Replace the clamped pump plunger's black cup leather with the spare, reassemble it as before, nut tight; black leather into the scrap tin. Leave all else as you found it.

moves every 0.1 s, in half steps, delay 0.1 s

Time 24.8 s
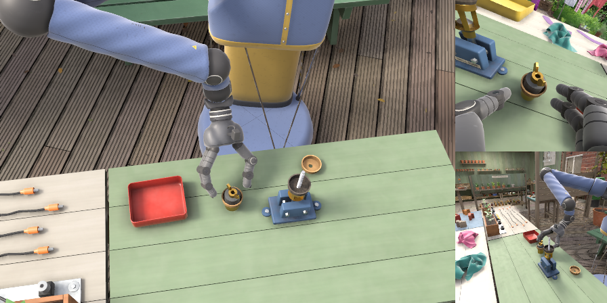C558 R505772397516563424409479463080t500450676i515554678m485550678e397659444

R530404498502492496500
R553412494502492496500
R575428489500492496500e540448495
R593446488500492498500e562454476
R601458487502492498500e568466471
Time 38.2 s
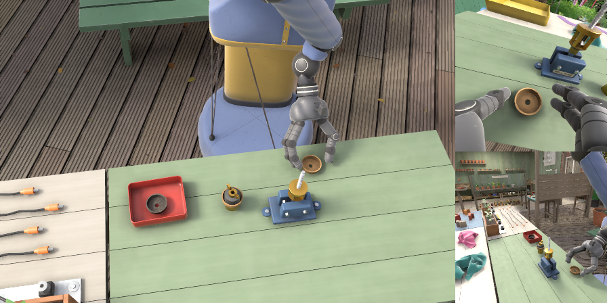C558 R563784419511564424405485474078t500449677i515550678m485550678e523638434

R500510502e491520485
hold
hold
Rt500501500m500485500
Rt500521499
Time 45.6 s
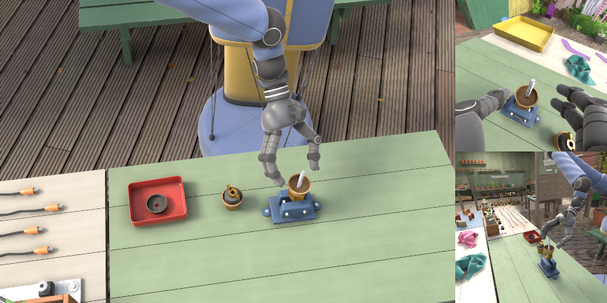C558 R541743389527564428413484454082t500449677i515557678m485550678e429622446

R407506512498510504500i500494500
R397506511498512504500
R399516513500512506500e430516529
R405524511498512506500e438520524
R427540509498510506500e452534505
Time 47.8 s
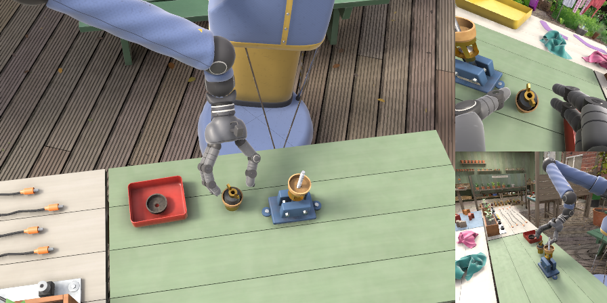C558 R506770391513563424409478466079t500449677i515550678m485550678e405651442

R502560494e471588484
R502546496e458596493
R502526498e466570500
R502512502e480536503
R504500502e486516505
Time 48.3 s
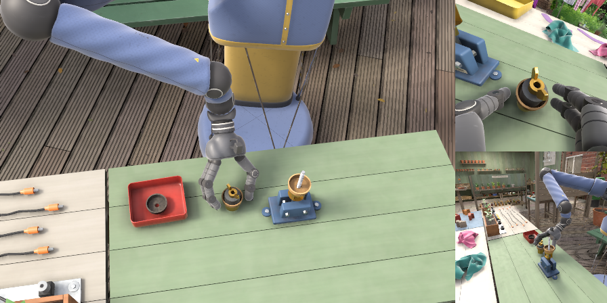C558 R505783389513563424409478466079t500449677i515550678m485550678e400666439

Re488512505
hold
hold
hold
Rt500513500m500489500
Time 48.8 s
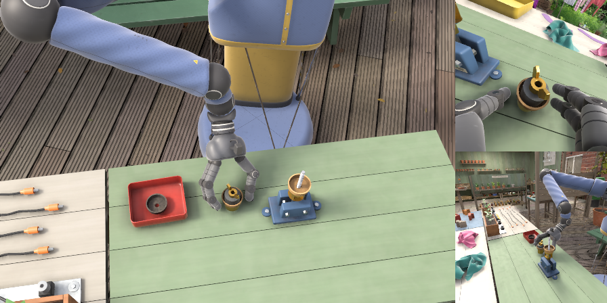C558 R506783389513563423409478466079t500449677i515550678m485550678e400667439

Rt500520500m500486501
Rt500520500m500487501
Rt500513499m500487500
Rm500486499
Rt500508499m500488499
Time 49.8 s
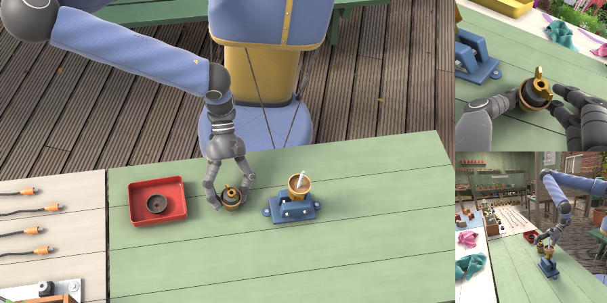C558 R506783389513563423409478466044t500472677i515550678m485528680e400667439

Rt500510495m500481494
R504496502
R504490502
R504480504
R504464504
R504446502
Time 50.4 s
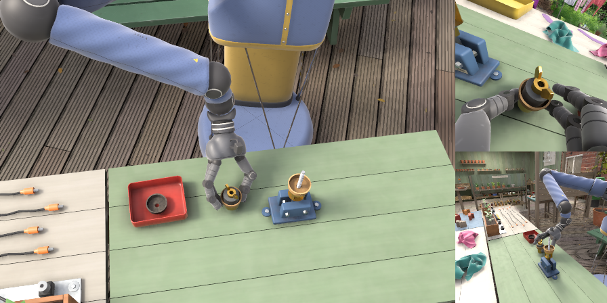C558 R506780389514563424409478466045t500471676i515550678m485526679e400664440

R504426504
R506410502e500432528
R516400501500498502500e506424530
R528394500500496502500e508424531
R540396499500494500500e512432529
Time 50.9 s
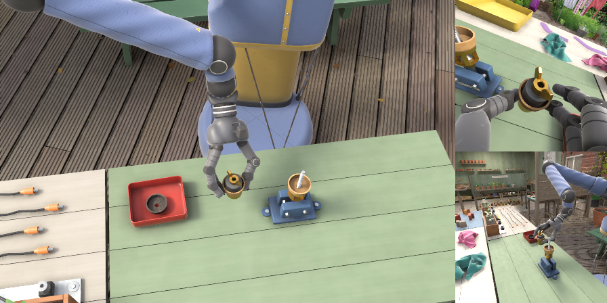C558 R509755389515563424409478464045t500471676i515550678m485526679e402646446

R552400498500494500500e518436523
R564410496500492500500e527446514
R577416495500488500500e531452510
R582424496500486500500e534462504
R584432496498486500500e534470498
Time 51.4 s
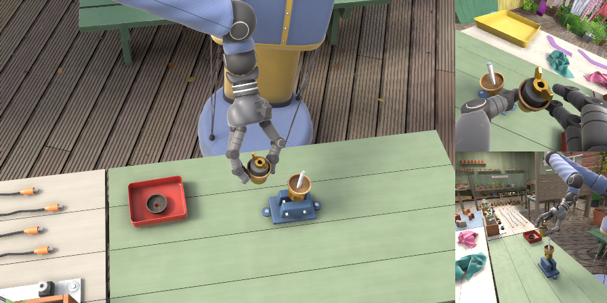C558 R525736387521563426413478457045t500471676i515550678m485526679e411630450

R582436496498486500500e532476496
R577442495500488500500e526480498
R562452498500490500500e520488499
R550458499498492498500e514492499
R536472501498494498500e508498497
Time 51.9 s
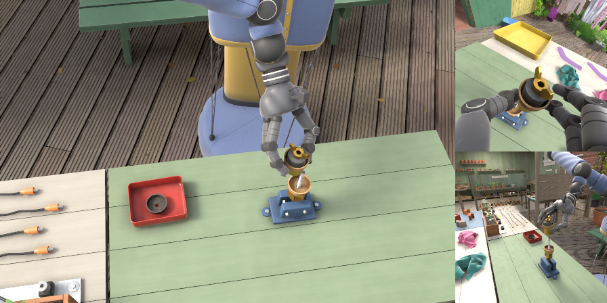C558 R544723386529563428417478448045t500471676i515550678m485526679e421624449

R526484500500496500500e504504494
R516504501e501514490
R508516503500498500500e499518488
R504516504e495516490
R502508504e494512494
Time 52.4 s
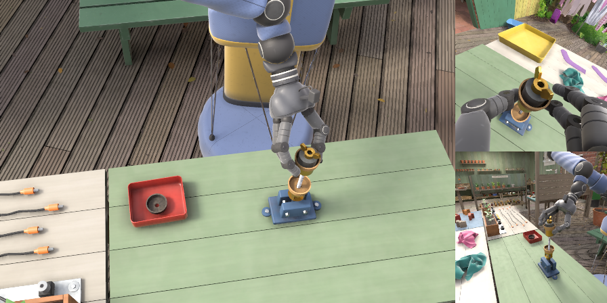C558 R547725385530563428418478447045t500471676i515550678m485526679e423625447

Re494510498
hold
hold
hold
R502502504498500500500
R504508504494500502500
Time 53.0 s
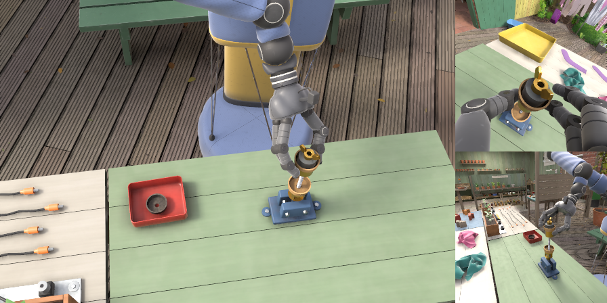C558 R547726385530563428418478447045t500471676i515550678m485526679e423626446

R504514504494500502500
R504518504496500502500
R502522502e505516486
R502526502e505520484
R502532502498500500500e501526482
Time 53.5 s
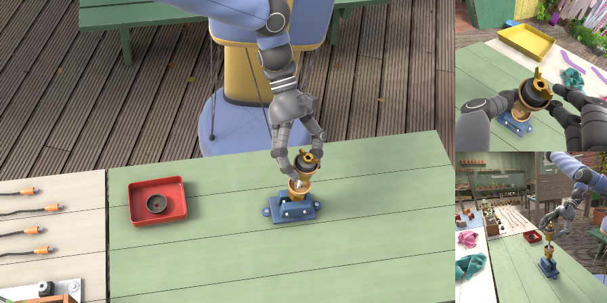C558 R547732385529561426419475447045t500471676i515550678m485526679e426628443

R502536504e499532482
R502532504e495532484
R502530504500500498500e491532485
R500530502e489532485
R500528502502500498500e487534485
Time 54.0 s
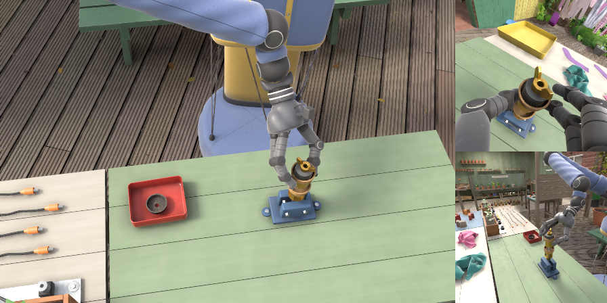C558 R547743385530560426418476447045t500470676i515550678m485526679e427635438

R502524502e489530487
R502518504e493524491
R502510504e494514496
R502506504e492512495
Re492512497
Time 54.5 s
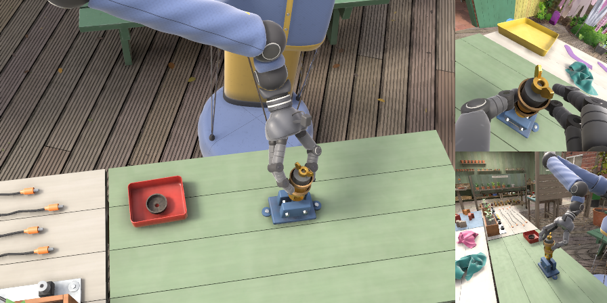C558 R547748386530561427418477447045t500470676i515550678m485526679e427639436

hold
hold
hold
R502500502t500501501m500497499
Rt500501500m500499500
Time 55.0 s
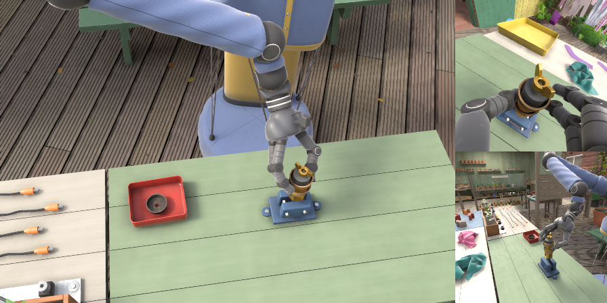C558 R547748386530561427418477447046t500470676i515550678m485527679e426640436

Rt500499500i500501500m500501500
Rt500498499i500503500m500501500
Rt500497500i500504500m500502500
Rt500495500i500505500m500503500
R499498510t500481501i500511500m500519499
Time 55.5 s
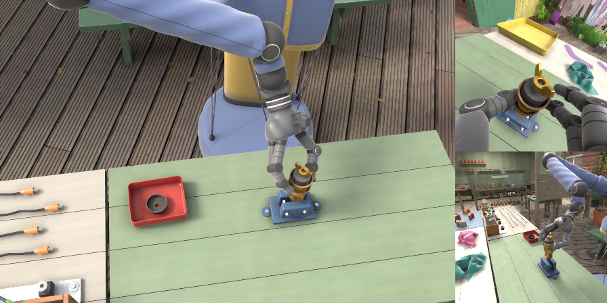C558 R547748386530561427418477447051t500468676i515554678m485530680e426640436

R495496520t500475501i500511500m500521499
R492488530504500502500t500477500i500506500m500516499e491480513
R490478533510500505500t500494500i500499500m500507499e490466521
R494464524520500507500t500503500i500496500e490458529
R499458514527500512500i500494500
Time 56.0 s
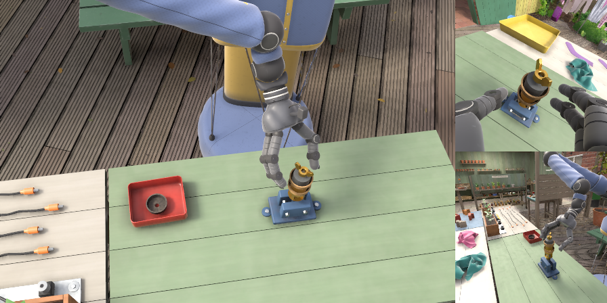C558 R544745392529567431419479446087t500446677i515561678m485550678e425633440

R502448504531500514500i500494500
R500444500535500514500i500493500
R502442500537500515500i500493500
R502444498537500517500i500494500
R503450492537500517500e531468510
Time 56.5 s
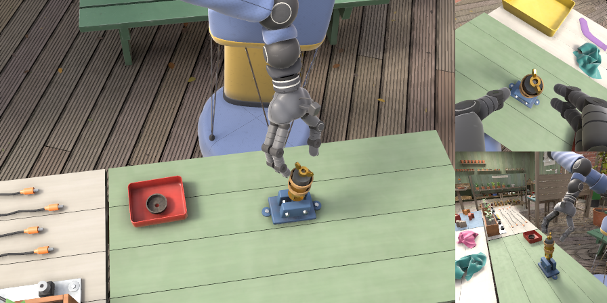C558 R544732393519587455421486440079t500449677i515551678m485550678e427622447

R503456482537500517500e540474501
R502462470537500515500e551484492
R503470462537500515500
R499478458535500516500
R501488458531500514500
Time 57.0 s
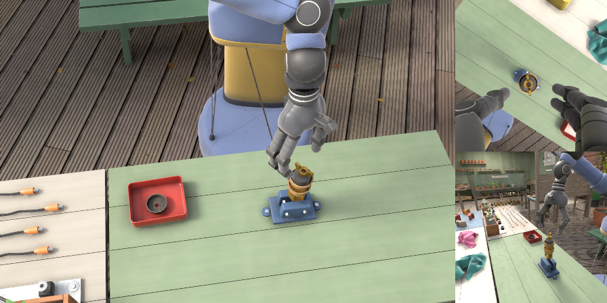C558 R543723384505599489423497437079t500449677i515550678m485550678e441617445

R502502466523500512500
R502518476515502509500e561498486
R501532488508500505500e544492495
R502538496502500502500e523502494
R502530502
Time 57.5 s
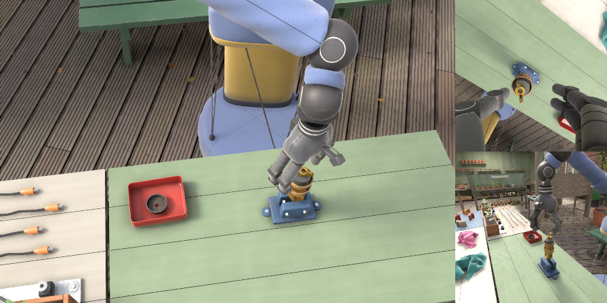C558 R543730380500600500423500437079t500449677i515550678m485550678e454616442

R500516502
R502504502
hold
hold
hold
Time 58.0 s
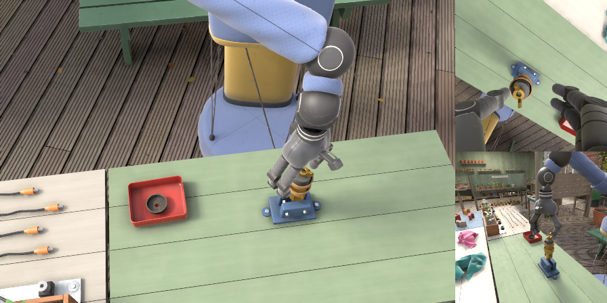C558 R543732380500600500423500437079t500449677i515550678m485550678e454617441

R505498486
R504498470
R493498459
R473498458
R447498478t500502500
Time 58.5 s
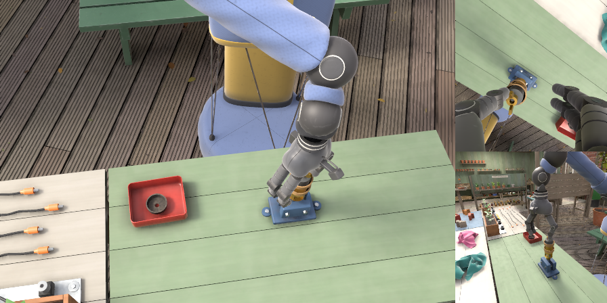C558 R541732372500600500423500437080t500447677i515550678m485550678e456619440

R435498508
R451498545t500504500
R483498569t500502500
R528498564
R561498540
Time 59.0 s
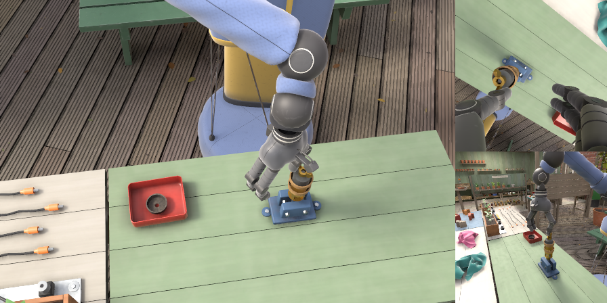C558 R533732381501600499422500437075t500452677i515550678m485550678e445617443

R572500499t500497500
R557500460
R516500437t500496500
R476498438
R444498468e476500504
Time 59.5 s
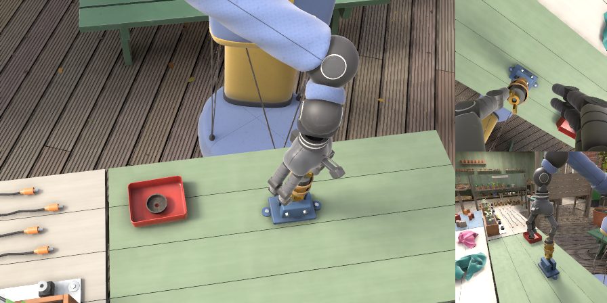C558 R540732371500600500423500437081t500446677i515550678m485550678e456619439

R431498505t500502500e449494514
R451496545t500504500
R481498571
R527498566
R561498542
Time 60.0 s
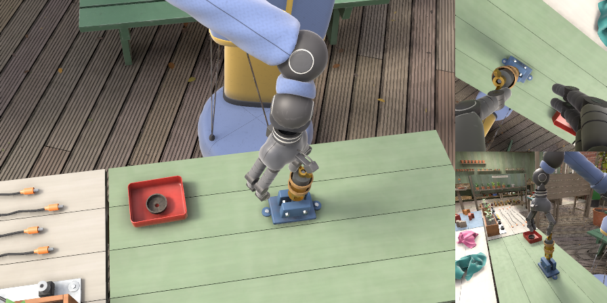C558 R533732381501600499422500437076t500451677i515550678m485550678e445617444

R572500499
R559500460t500497500
R518498437
R478498436
R444498468
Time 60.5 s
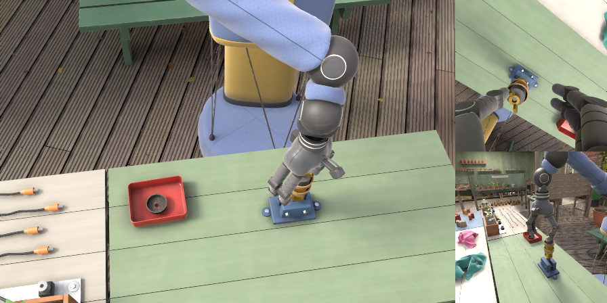C558 R540733371500600500423500437081t500446677i515550678m485550678e456619439

R432498503
R449498545t500503500
R481498571t500502500e459490519
R525498566t500501500e497490508
R559496542
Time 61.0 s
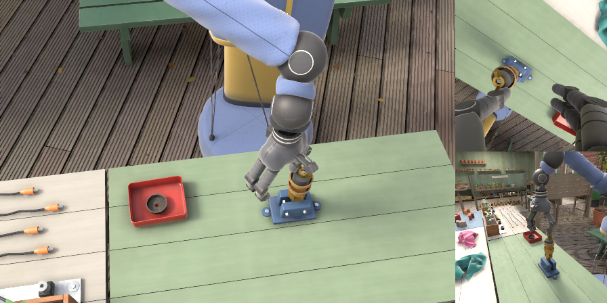C558 R533733381500600499422500437076t500451676i515550678m485550678e445617444

R570500499t500498500
R559500460
R520500437t500497500
R480498436
R444498466
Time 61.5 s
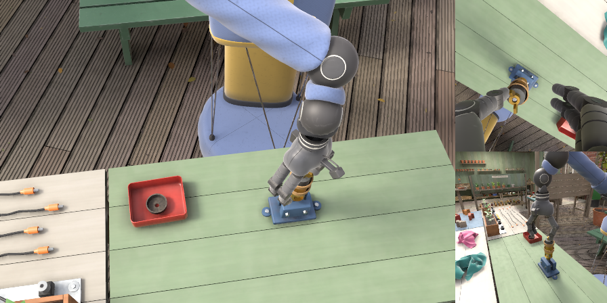C558 R541733372500600500423500437081t500446677i515550678m485550678e456619439

R432498503t500502500
R449498543t500503500
R479498569t500502500
R525498566t500501500
R559498544
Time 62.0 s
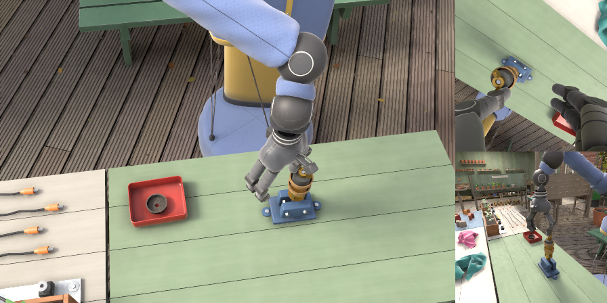C558 R534733382500600499422500437076t500451676i515550678m485550678e445618443

R570500501
R559498464t500497501e568508479
R526498446e549508483
R494498447t500498500
R473498462
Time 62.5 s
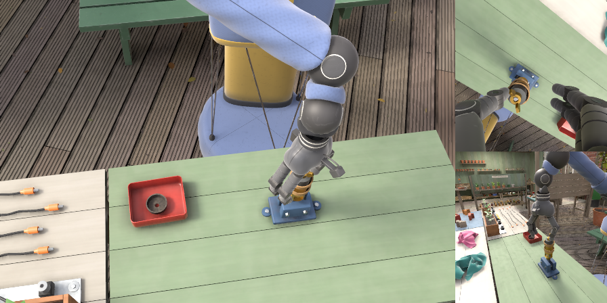C558 R542733374500600500423500437080t500447677i515550678m485550678e457618440

R467498480
R470496494t500504500
R476498500t500506500
R484498503t500509500
Rt500511500
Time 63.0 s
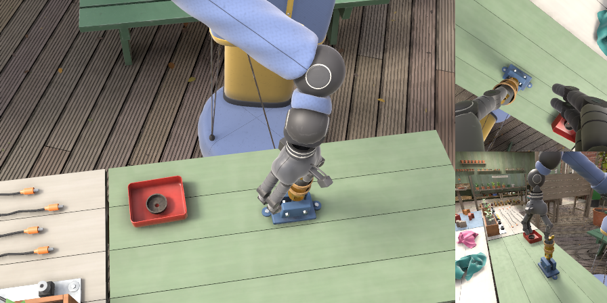C558 R537733371501600500422500437086t500441677i515550678m485550678e453619440

Rt500513499
Rt500514499
Rt500507500i500508500m500508500
R502496500t500497501i500516500m500516500
R508492499t500489501i500522500m500522500
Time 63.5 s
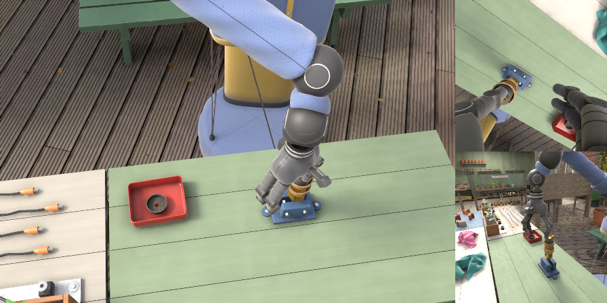C558 R537733370500600500422500438099t500439677i515560679m485561679e453619440

R512478499t500486500
R514464501t500487499
R512448507498500500500
R507440515494502498500t500497500
R504444528486506493500
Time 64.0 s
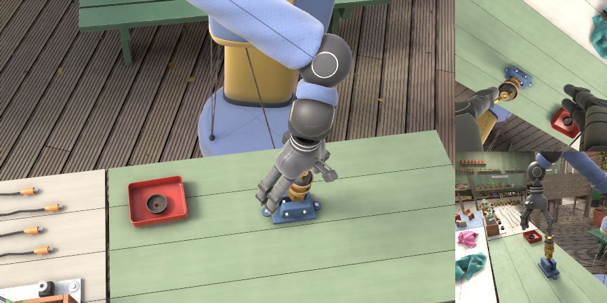C558 R539723371501600498422499438125t500425677i515572679m485573678e454614444

R501458540483510489500
R501466550477512484500
R504472556473514484500
R506472561471514484500
R506472561473514482500e423496541
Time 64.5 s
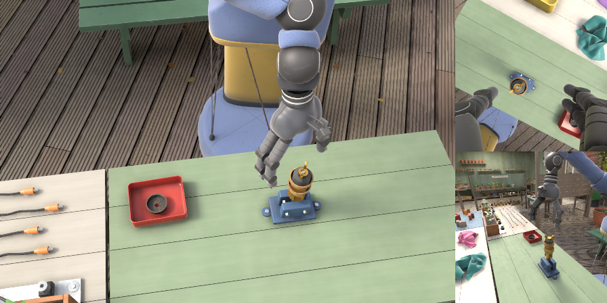C558 R539715383512596475415497447125t500425677i515573678m485573678e433611453

R504474560473514482500
R504476560473514482500
R506476557475512484500
R503482548479510486500
R503486538483508489500
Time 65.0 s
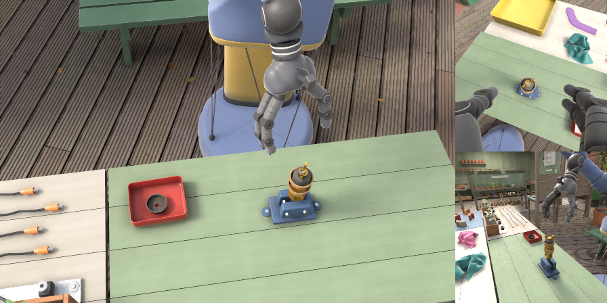C558 R540709397521585452409499458125t500425677i515573678m485573678e420609462

R502488528489506491500
R503492516494504496500
R503494508496502498500
R504498504
hold
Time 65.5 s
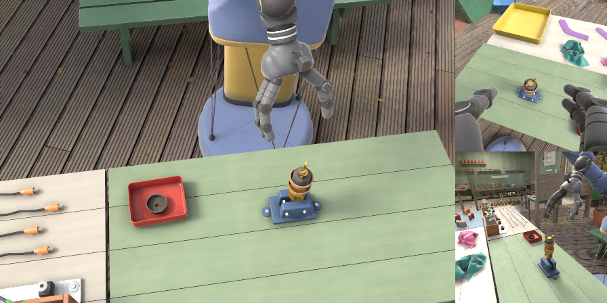C558 R540707401523581446408500461125t500425677i515573678m485573678e418608465

hold
hold
hold
hold
hold
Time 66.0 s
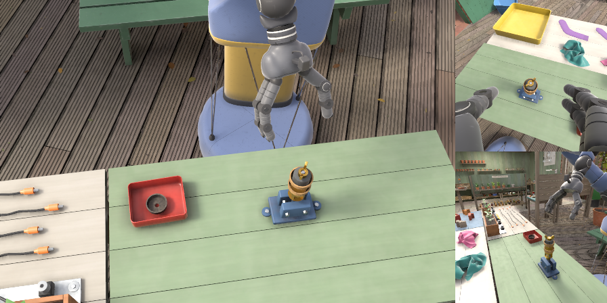C558 R540707401523581446408500461125t500425677i515573678m485573678e418608465

hold
hold
hold
hold
hold
